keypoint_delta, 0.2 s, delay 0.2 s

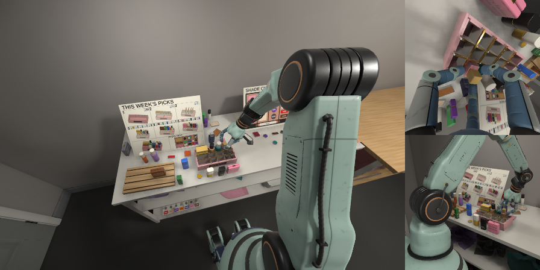R 129 608 443, -38 92 -7, -90 -38 -20, 36, tips 0 -25 146, 23 13 146, -23 14 147. Base. Camera 693, 0 77 64, 100 0 0

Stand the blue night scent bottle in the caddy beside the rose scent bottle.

R489463503510503497499502523t500499501i501501500m499500500
